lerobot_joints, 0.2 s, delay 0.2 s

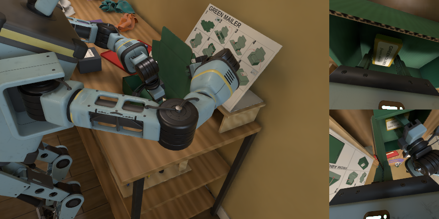R joints 119 46 -85 81 133 -68 -62, 586 -159 220, 0 77 -64, -100 -1 0, 2. L joints 102 -2 -86 85 52 -92 86, 510 -91 34, 35 1 -94, -1 100 1, 57. Torso joints 387. Base. Camera 37 -819 747, 44 62 -65, 87 -48 12
{"right_j1.pos": 119.4, "right_j2.pos": 46.0, "right_j3.pos": -85.4, "right_j4.pos": 81.3, "right_j5.pos": 132.6, "right_j6.pos": -67.9, "right_j7.pos": -62.0, "right_grip.pos": 2, "left_j1.pos": 101.6, "left_j2.pos": -1.9, "left_j3.pos": -86.3, "left_j4.pos": 84.9, "left_j5.pos": 52.3, "left_j6.pos": -91.6, "left_j7.pos": 85.6, "left_grip.pos": 52, "t1.pos": 387.3, "forward.pos": 0.0, "left.pos": 0.0, "turn_left.pos": 0.0}

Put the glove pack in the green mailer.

{"right_j1.pos": 119.4, "right_j2.pos": 46.1, "right_j3.pos": -85.4, "right_j4.pos": 81.3, "right_j5.pos": 132.7, "right_j6.pos": -67.8, "right_j7.pos": -62.0, "right_grip.pos": 0, "left_j1.pos": 101.0, "left_j2.pos": -1.8, "left_j3.pos": -86.6, "left_j4.pos": 84.7, "left_j5.pos": 51.9, "left_j6.pos": -91.1, "left_j7.pos": 85.3, "left_grip.pos": 66, "t1.pos": 387.4, "forward.pos": 0.1, "left.pos": 0.1, "turn_left.pos": 0.0}
